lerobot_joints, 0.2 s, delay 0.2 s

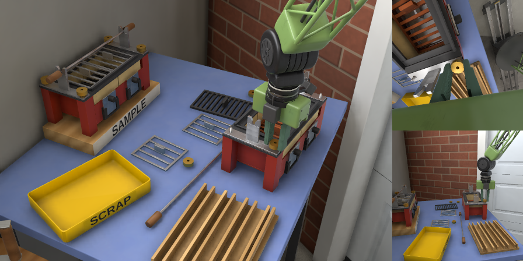R joints 4 32 112 0 36 -123, 772 -47 128, 0 0 -100, -87 -49 0, 24. Torso joints 560. Base. Camera 65 416 797, 74 -29 -60, -35 -94 1
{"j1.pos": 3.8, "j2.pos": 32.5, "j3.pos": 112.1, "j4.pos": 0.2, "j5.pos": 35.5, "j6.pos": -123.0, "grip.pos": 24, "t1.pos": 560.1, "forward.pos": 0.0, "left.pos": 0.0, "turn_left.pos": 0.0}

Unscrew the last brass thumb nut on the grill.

{"j1.pos": 3.8, "j2.pos": 32.5, "j3.pos": 112.1, "j4.pos": 0.0, "j5.pos": 35.6, "j6.pos": -161.0, "grip.pos": 0, "t1.pos": 560.1, "forward.pos": -0.1, "left.pos": 0.0, "turn_left.pos": 0.0}
